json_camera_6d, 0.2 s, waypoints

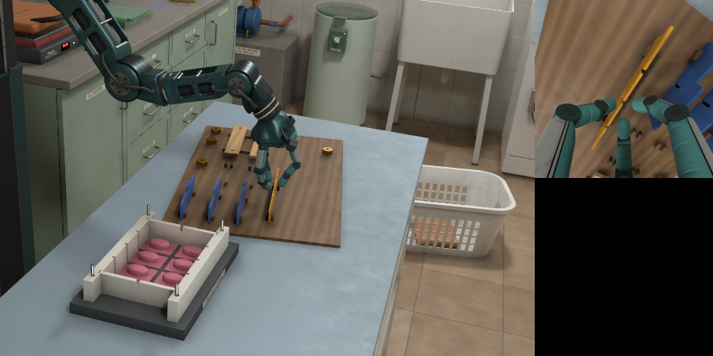R 11 4 1683, -2 90 43, -99 -6 8, 25, tips 0 -20 153, 18 10 153, -18 10 152. Base. Camera 800, 8 -90 -44
{"arm": {"position": [0.011, 0.004, 1.683], "rotation": [-0.099, 0.425, -0.900, -0.995, -0.061, 0.080], "gripper": 0.025, "thumb": [0.000, -0.020, 0.153], "index": [0.018, 0.010, 0.153], "middle": [-0.018, 0.010, 0.152]}, "base": [0.000, 0.000, 0.000]}

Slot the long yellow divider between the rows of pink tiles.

{"arm": {"position": [0.011, 0.020, 1.691], "rotation": [-0.099, 0.432, -0.896, -0.995, -0.057, 0.083], "gripper": 0.025, "thumb": [0.000, -0.020, 0.152], "index": [0.018, 0.010, 0.153], "middle": [-0.018, 0.010, 0.152]}, "base": [0.000, 0.000, 0.000]}
